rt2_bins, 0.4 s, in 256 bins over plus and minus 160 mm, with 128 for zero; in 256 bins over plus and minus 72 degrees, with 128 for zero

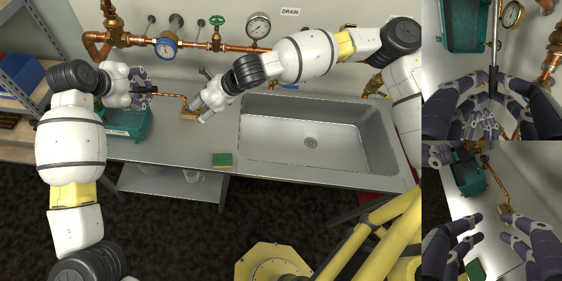R 852 -68 229, 54 19 -82, 33 -94 0, 44, tips 29 -35 235, 29 35 235, -29 35 235, -29 -34 235. L 1010 100 312, 33 -57 -75, 61 -47 63, 18, tips 29 22 234, 29 -21 235, -29 -21 235, -29 16 233. Camera 339 297 965, 40 -34 -85, -64 -77 1

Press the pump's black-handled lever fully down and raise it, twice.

0 128 128 128 128 128 128 199 128 128 128 128 128 128 128 128 128 128 128 128 133 139 161 122 135 128 195 128 141 128 128 116 128 128 116 128 128 148 129
